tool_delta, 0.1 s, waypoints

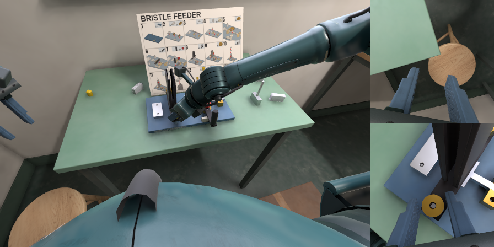R -34 395 377, -49 82 31, 54 0 84, 35. L -371 275 223, 0 100 0, -32 0 -95, 36. Base. Head -12 50. Camera 1257, 0 77 64, 100 0 0

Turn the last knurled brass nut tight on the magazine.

R501499500525499465500 L500500501499500500500 B500500500 E500498
